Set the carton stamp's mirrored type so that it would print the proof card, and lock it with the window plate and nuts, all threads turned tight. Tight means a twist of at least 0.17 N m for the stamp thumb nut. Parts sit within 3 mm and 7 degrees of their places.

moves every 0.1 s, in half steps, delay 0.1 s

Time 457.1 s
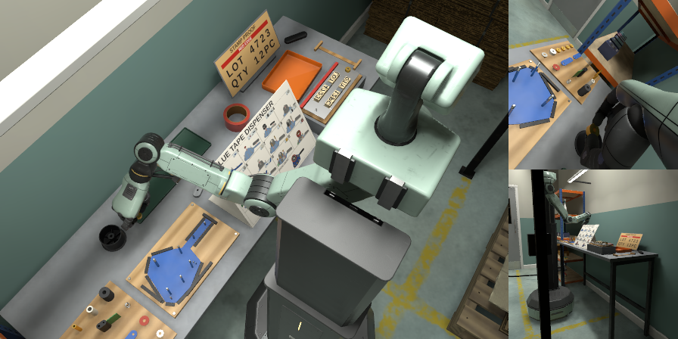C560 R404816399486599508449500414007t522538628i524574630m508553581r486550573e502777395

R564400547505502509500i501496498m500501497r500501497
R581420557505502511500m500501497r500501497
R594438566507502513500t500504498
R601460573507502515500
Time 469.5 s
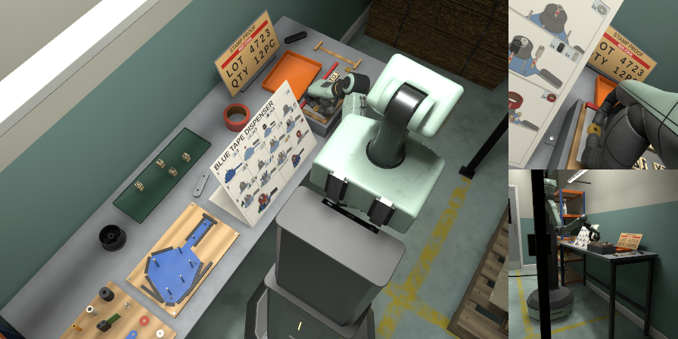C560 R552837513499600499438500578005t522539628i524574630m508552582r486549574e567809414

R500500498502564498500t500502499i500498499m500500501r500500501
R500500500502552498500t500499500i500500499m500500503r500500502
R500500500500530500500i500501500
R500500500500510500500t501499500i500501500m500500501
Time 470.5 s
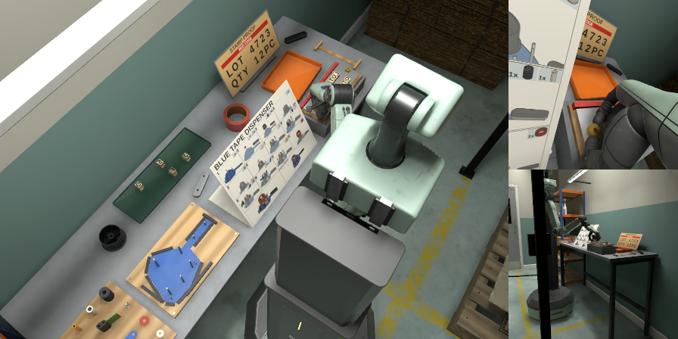C560 R552837513500600500480500598011t522535628i524577630m508552584r487549575e563813405

R500500498i500501501m500500504r500500504
Rm500500503
Rm500500502
Rt501499501
R500500500500490500500
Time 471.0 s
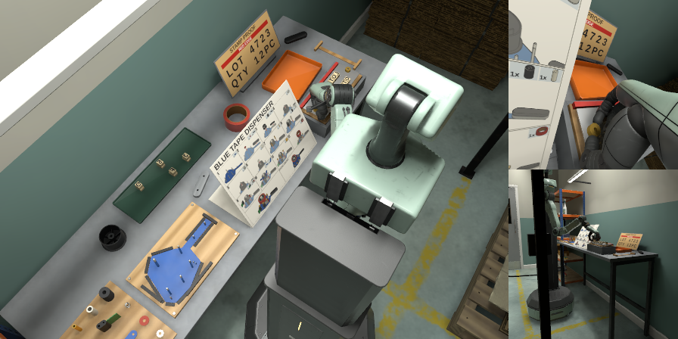C560 R552837513500600500479500598011t522535628i524578631m508552588r486548579e563813405

R500500502500472500500
R500500502500452500500
R500500502500438500500
R498500504500428500500
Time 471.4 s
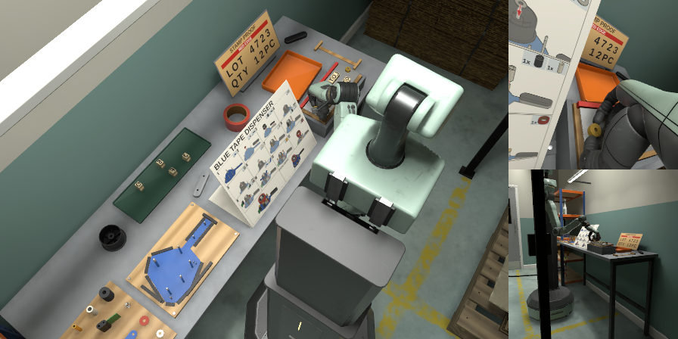C560 R552837513500600500460500591012t523534629i524578631m508552589r486548579e564812408

R498500504500422500500
R500498502500420502500
R498498502498418502500
R498498502498422500500t500504500i500497500
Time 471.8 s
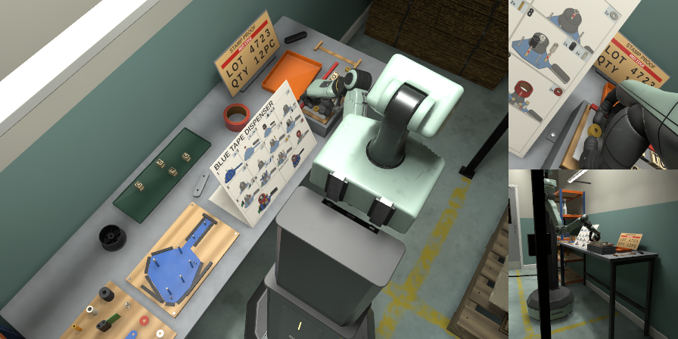C560 R551837513501600501421500561012t523534629i524578631m508552589r486548579e569807420

R498498500498432500500t500503499i500498499
R498498500498460502500t500508497i501493497m500500498r500500498
R500498500500510500500t501512494i502489494m500500496r500500496
R500498500500552500500t501514494i502489495
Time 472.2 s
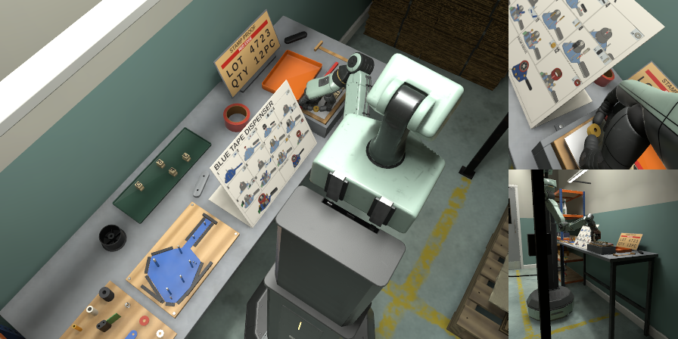C560 R551837513500600500401500511009t523536629i524576630m508552589r486548579e571799433

R500498498500574500500t501512495m500500496r500500497
R502498500500582500500m500500496r500500497
R502498500500582500500t501510496i501491497m500500496r500500497
R500498500500578500500t501508496i501492497m500500496r500501497
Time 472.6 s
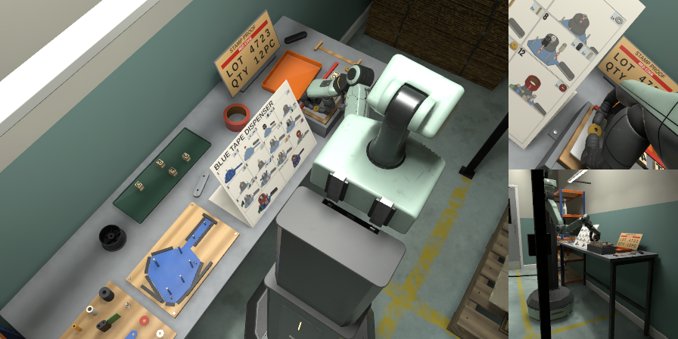C560 R551837513500600500413500549005t522539628i524574629m508552584r487549575e569807420

R500500500500576498500t502507497i501494498m500500496r500501497
R500500498502570498500t501504498i500497499m500500499r500500499
R500498498502558498500t500501500i500501500m500500502r500499502
R500500500500532500500t501500500m500500503
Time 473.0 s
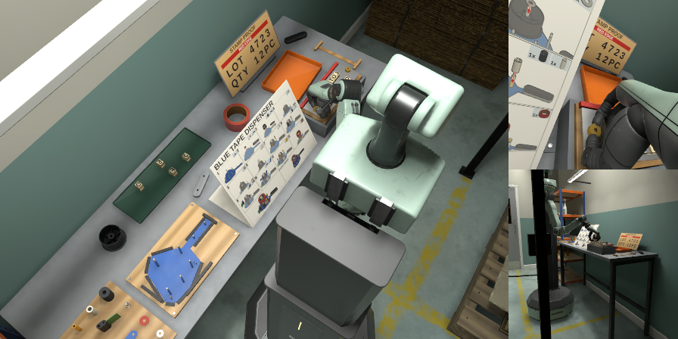C560 R552837513500600499456500590006t521538628i524573629m508552579r486550571e564812408

R500500500500490500500t501500500i500501500
R500500502500456498500t501499500
R500500502500438498500i500501500
R500500502500428500500t500498500i500502499
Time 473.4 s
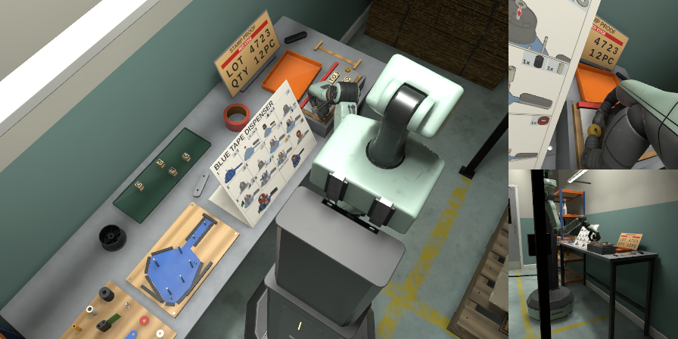C560 R552837513500600500460500591008t522537629i524575630m508552581r487548573e564812408

R500500502500422500500t499498500
R500500502498420500500t499499499i500501500
R498500502498418502500i500501501m500500503r500500502
R498500502498420502500t501504500i500499501m500500508r500500507
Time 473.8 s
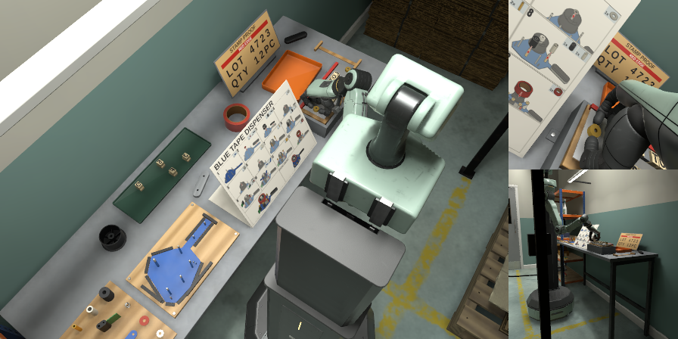C560 R551837513501600501416500555011t522534629i524577629m508552581r487548573e569807420

R498500500498430500500t501502500i500499500r500500506
R498498498498460500500t501507498i500494498m500500502r500500501
R500498500500510502500t501513494i502488494m500500496r500500496
R500498500500552500500t501515493i502488494
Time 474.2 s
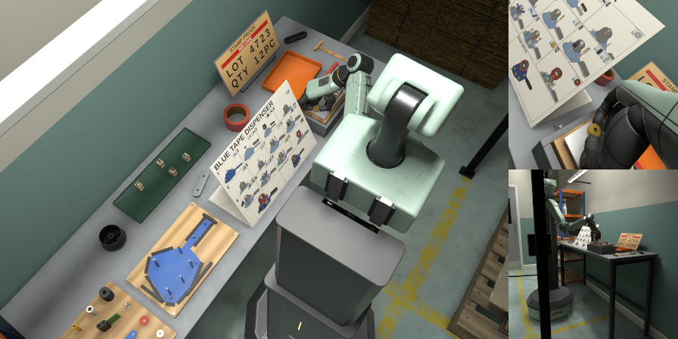C560 R551837513500600500400500510008t522537628i524575629m508552589r487548579e571799432

R500498498500574500500t501511495i501492496m500500496r500500497
R500498498500582500500t502512495i502490496m500500496r500500497
R500498498500582500500t502511496i502491497m500500496r500501497
R500498498500578500500t501509496i501492497m500500496r500501497
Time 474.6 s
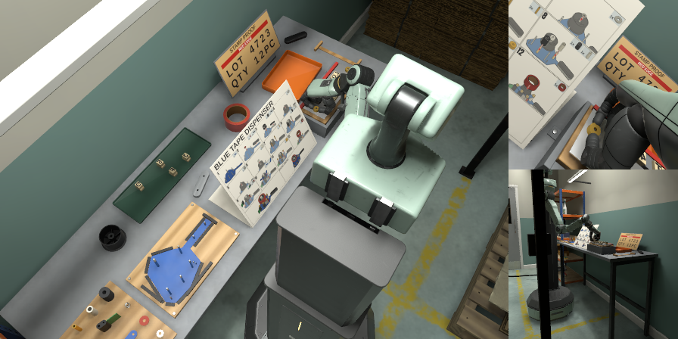C560 R552837513500600500417500556005t522539628i524574629m508552583r487548574e569807420

R500500498500576500500t501507496i501494497m500500496r500501497
R498500498500570498500t501504498i501496498m500500499r500500499
R498500498500558498500t500501500i501500500m500500502r500499502
R500500500502532498500t501500500m500500503
